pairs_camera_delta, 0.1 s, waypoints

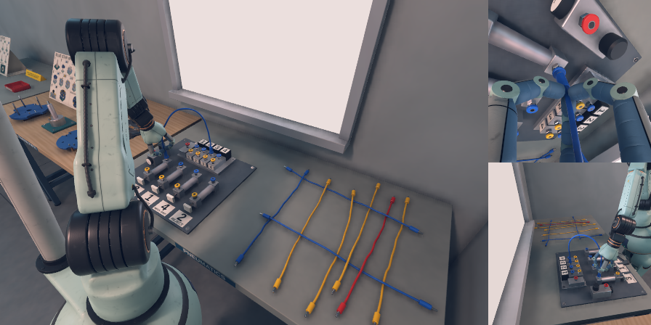R -325 -55 1066, 19 54 82, 43 -80 43, 4, tips 0 -15 133, 7 3 133, -7 2 134. Base. Camera 693, -1 -80 -60

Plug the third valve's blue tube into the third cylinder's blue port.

position x=+0 y=+9 z=+6 rotation rx=-0.1 ry=+0.0 rz=-0.1 grip=-4 thumb thumb_x=+0 thumb_y=+10 thumb_z=-6 index index_x=-13 index_y=-6 index_z=-11 middle middle_x=+13 middle_y=-6 middle_z=-11 | base forward=+0 left=+0 turn_left=+0.0
